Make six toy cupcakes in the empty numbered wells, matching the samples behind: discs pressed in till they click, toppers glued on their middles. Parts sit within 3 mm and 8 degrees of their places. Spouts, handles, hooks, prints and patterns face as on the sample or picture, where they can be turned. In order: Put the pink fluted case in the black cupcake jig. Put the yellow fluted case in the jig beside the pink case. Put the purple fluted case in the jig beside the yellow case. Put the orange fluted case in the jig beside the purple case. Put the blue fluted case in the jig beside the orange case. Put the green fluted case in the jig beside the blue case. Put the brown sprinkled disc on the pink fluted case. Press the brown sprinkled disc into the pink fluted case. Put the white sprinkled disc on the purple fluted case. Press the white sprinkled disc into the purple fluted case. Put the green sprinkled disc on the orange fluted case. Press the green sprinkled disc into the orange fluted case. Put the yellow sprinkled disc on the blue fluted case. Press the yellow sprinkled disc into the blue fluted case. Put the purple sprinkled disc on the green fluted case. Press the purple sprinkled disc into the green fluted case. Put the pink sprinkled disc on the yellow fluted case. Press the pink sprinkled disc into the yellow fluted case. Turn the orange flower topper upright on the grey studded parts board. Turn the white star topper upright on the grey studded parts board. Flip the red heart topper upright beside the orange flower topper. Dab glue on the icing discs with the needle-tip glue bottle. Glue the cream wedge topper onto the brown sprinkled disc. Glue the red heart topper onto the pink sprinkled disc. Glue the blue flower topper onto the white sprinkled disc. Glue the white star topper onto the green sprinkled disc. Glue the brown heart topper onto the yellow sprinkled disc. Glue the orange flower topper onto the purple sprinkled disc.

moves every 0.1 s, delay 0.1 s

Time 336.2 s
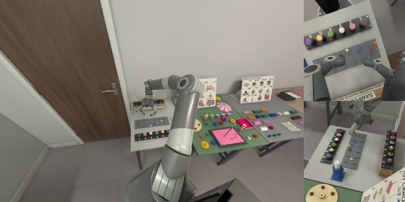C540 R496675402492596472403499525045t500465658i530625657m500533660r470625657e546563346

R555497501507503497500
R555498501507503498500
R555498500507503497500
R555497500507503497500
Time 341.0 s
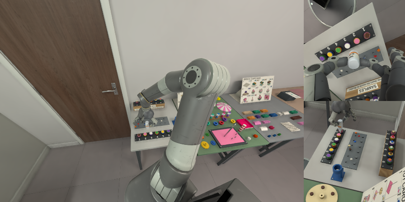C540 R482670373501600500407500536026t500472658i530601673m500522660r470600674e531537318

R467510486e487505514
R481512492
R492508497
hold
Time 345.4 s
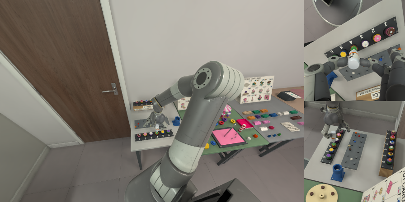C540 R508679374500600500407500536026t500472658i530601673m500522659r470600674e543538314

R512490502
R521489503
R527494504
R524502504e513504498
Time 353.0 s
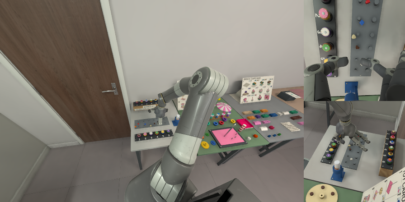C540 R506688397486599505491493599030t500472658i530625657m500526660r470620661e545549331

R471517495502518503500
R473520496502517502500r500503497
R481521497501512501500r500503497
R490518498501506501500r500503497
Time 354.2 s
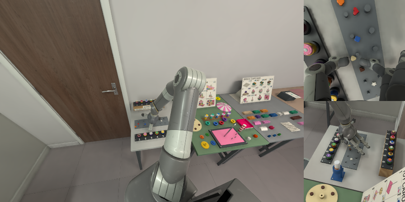C540 R495703396485598511517492598023t500476658i530625657m500522660r470622659e534553341

Rm500495500
R500501500t500503500m500495500
Rt500503500m500495500
Rt500504500m500495500
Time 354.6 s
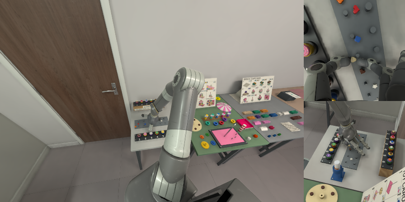C540 R494704396485598511517492598013t500479658i530625657m500515660r470623658e533554342

Rt500504500m500495500
Rt500504500m500495500
Rt500504500m500495500
Rt500500499i500498501m500498499r500500499
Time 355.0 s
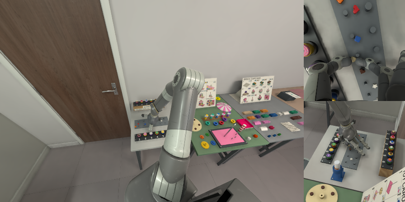C540 R494704396485598511517492598008t500482659i530625657m500513661r470623658e533554341

R500499500i500496503m500498498r500499501
R500492500500499500500t500500498i500494505r500498502
R498483498500498500500t500502499m500497498
R493476492500493500500t500503499i500496504r500499501
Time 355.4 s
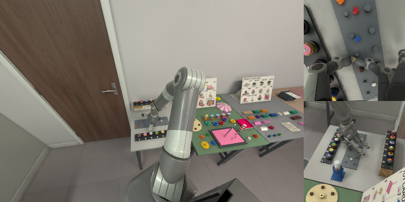C540 R494700396484598511516492598008t500481658i530619661m500512660r470621661e534552339

R487473486499488500500
R483480483499484500500i500497502
R482491481499483501500i500501499e508498494
R481497481498482501500e507502500
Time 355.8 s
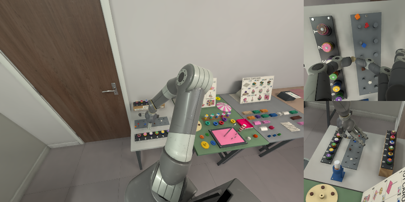C540 R488692388482598507494492600008t500481658i530616664m500512660r470620661e536547333

R481499480498482500500i500499500e503502502
R481500480499483500500
R481501480499483500500
R481501480499482500500
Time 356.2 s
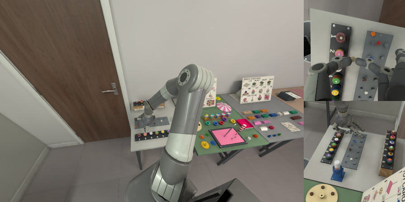C540 R479692379482598500467494594008t500481658i530615664m500512660r470620661e536548334

R481501481499482500500
R480501481499482500500
R482504481498484500500
R486507485499488500500
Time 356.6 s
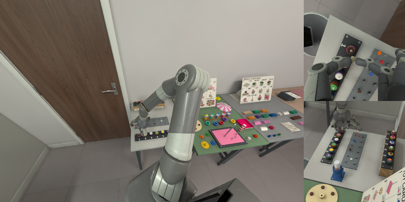C540 R470693370483598493441495581008t500481658i530615664m500512660r470620661e534549336

R491509491500492500500
R496507495500496500500
hold
hold
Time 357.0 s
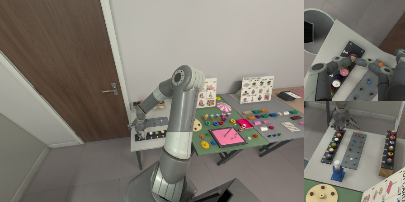C540 R468695368484598493437495578008t500481658i530615664m500512660r470620661e532551339

hold
R501502502
R502504503
R502504502
hold
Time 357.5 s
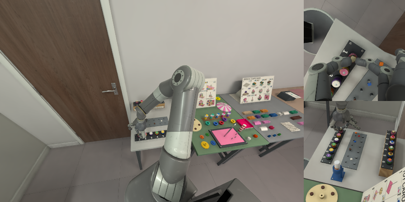C540 R469697369483598492437495578008t500481658i530615664m500512660r470620661e532552339

R501501500
hold
R500501500
hold
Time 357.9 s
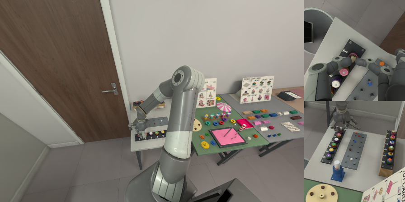C540 R469697369483598493437495578008t500481658i530615664m500512660r470620661e532552340

hold
Rt500502499m500497499
R500501500t500501500m500499500
R500500500t500499500m500501500
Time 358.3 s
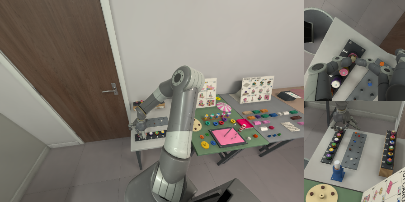C540 R469697369483598493437495578008t500481658i530615664m500513660r470620661e532552340

R500498500t500497500m500502500
R499494502500497499500t500496500m500504500
R499490506500492499500t500490500i500504497m500511500r500502498
R498492511501487499500t500493500i500506495m500511500r500503497
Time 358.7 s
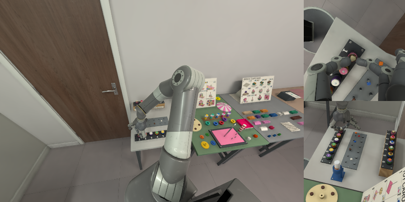C540 R469695370485598492433496574016t500477658i530616664m500517660r470620661e533551339

R497495514501483499500i500507495r500504496
R496498515502481498500i500506496e502510510
R497499515502481498500i500504497e501510510
R497499514502481499500r500503497
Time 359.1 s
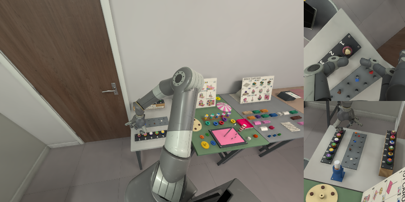C540 R468693376490599491415496553029t500472658i530624658m500525661r470619662e533555343

R497499515502481499500
R497500515502482499500
R497500515502482499500r500503497
R497500514503481499500r500503497
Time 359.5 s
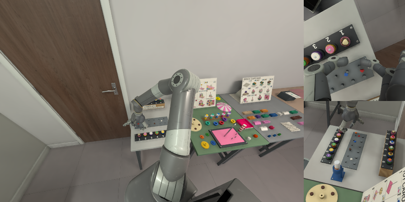C540 R466693384494599491403496522030t500472658i530624657m500525661r470617664e532559347

R497500514503481500500
R497500515503481500500
R497500515502481500500r500506495
R497500514502482500500r500506495
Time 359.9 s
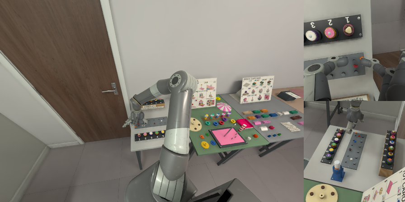C540 R465693389496600493400496496030t500472658i530624657m500525661r470616665e531562350

R498501514503482500500
R498502514503481500500r500505496
R497503515503481501500r500505496e502510508
R497504515502482501500r500505496e503512508
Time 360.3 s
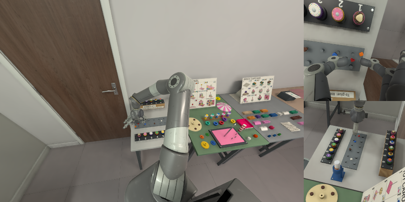C540 R464694397497600496407496464030t500472658i530624657m500525661r470621660e531566353

R498506514502483501500r500504496e501512508
R498511511502486501500e500511508
R499513507502491500500r500503497e499510508
R500509503501496500500r500505496e499506504
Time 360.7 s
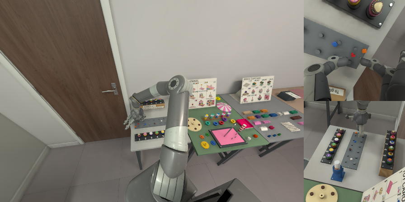C540 R463698401497600497415496448030t500472658i530624657m500525661r470621660e531571357

hold
Rr500503497
hold
R500501500500500500500t500505500m500495500
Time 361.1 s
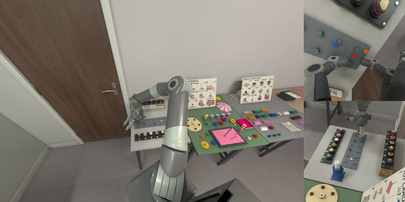C540 R463699401497600498415496448030t500472658i530624657m500525661r470625657e531571357

R499507500500499500500m500494500
R499512499t500505500
R500512499t500504500m500494500
R500509500m500494500
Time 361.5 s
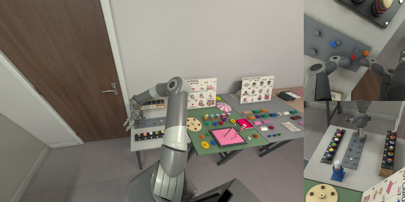C540 R463703401497600497415496447019t500477658i530624657m500519661r470625657e531574358

R500505500t500503499m500494499
Rt500504499m500494499
Rt500504500m500495500
Rt500504500m500495500
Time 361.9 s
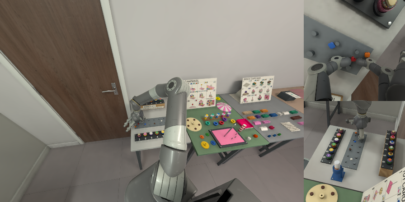C540 R463704401497600498415496447008t500481658i530624657m500512660r470625657e530574359

Rt500504500m500495500
Rt500501499i500499501m500498499r500498502
Ri500496504m500498498r500495504
Ri500494505r500493506
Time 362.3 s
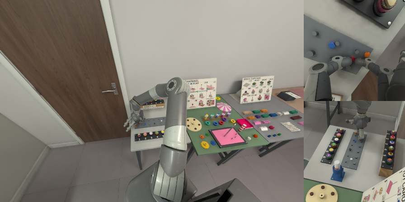C540 R463704401497600498415496447007t500481658i530624658m500511661r470623658e530574359

R500499500i500495504r500494505
R500491500
R500482500i500497502r500497502
R500472500501504499500
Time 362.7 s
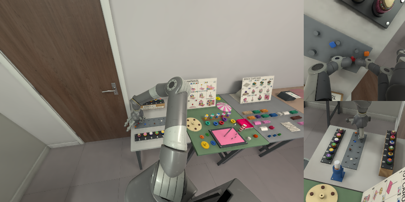C540 R463700401496600498415496447007t500481658i530618663m500511660r470617663e531572357

R500467500501509499500
R499474499501513498500e498484489
R500487499501517497500
R500496500500523498500
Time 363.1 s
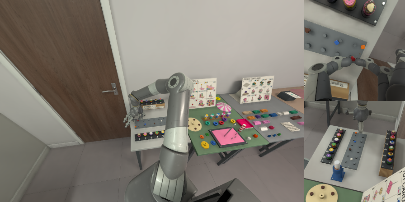C540 R463689401499600500407499464007t500481658i530616664m500511660r470616664e529564352

R499499501500530499500
R500499501500538500500
R500500500500545500500e491494496
R500500499500548500500
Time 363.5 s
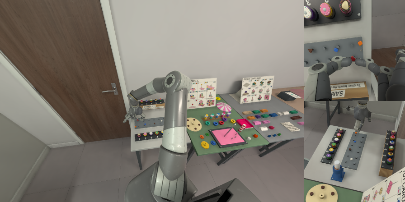C540 R463689401500600500402500520007t500481658i530616664m500511660r470616664e525561351

R500500500500548500500
R500500500500548500500
R500499500500548500500e490493496
R500500500500549500500
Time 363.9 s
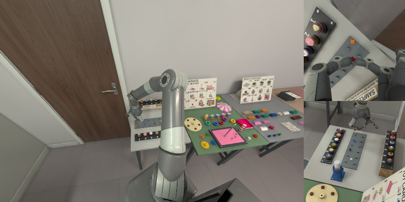C540 R463689401500600500449500586007t500481658i530616664m500511660r470616664e520558348

R501500500500548500500
R500500500500542500500
R501499498500535500500e493495495
R508499488500526500500
